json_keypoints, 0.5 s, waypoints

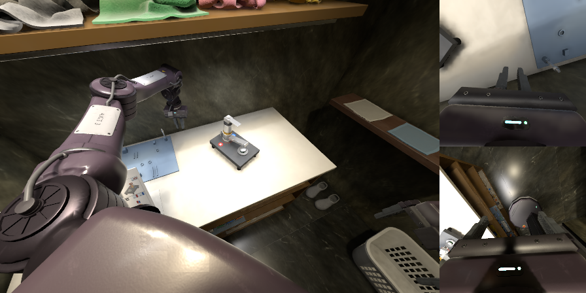R 356 -300 294, 0 0 -100, -87 -50 0, 110. L 557 526 133, -1 0 -100, -43 90 0, 19. Base. Camera 124 38 686, 56 31 -77, 48 -88 0
{"right": {"points": [355.5, -300.2, 414.1, 411.9, -267.7, 294.1, 299.4, -332.9, 294.0]}, "left": {"points": [557.3, 526.0, 252.5, 548.3, 543.3, 132.5, 565.1, 507.7, 132.5]}, "base": [0.0, 0.0, 0.000]}

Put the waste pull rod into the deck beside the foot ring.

{"right": {"points": [355.1, -300.0, 414.3, 411.5, -267.3, 294.4, 299.1, -332.6, 294.2]}, "left": {"points": [509.4, 588.6, 248.5, 494.7, 601.5, 128.5, 524.1, 575.3, 128.5]}, "base": [-0.1, 0.0, 0.000]}
